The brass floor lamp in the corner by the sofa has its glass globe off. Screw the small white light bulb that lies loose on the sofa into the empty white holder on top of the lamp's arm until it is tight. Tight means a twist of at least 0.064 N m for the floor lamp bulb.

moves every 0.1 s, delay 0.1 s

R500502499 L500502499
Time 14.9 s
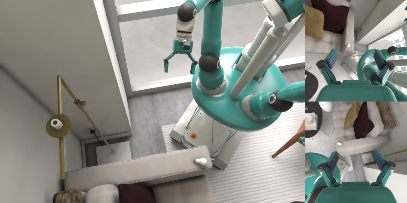C566 R525716376490567426401487501096e568705473 L629715293420560511484462591096e677694356

R502509495502498500500
R505521489504494501496
R508534483507490503500
R512544478510487503497
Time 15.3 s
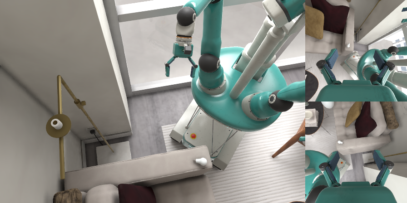C566 R527723372495570429401486493092e566704471 L629715293420560511484463591096e677694357

R514549476511485503500
R514550475511485502500
R514549476511484502500
R514549476510484502495
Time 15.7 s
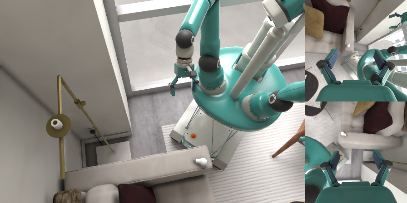C566 R533744362507581442406485468089e558699461 L629715293420560511484463591096e677694357

R514549476510484501500
R514549476510484500497
R515549476510483500500
R515549475509483501500
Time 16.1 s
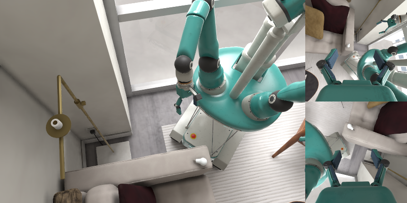C566 R539764352518589458417491445082e548695442 L629715293420560511484463591096e677694357

R514549475508484501500
R514548476507484500495
R514548475506484499500
R514548475505485500500
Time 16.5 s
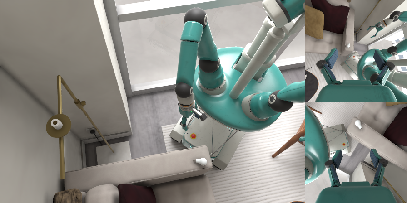C566 R546785342526593474433498426077e539696418 L629715293420560511484463591096e677694357

R514548474503485500500
R514547474502485500495
R514547474501486500500
R513547474500486501500
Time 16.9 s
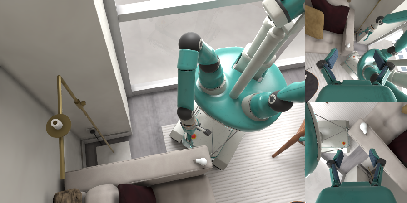C566 R552805332531594485451502413072e535704394 L629715293420560511484463591096e677694357

R514547473499486501500
R514547472498487501496
R514547472497488502500
R514547472496488502500
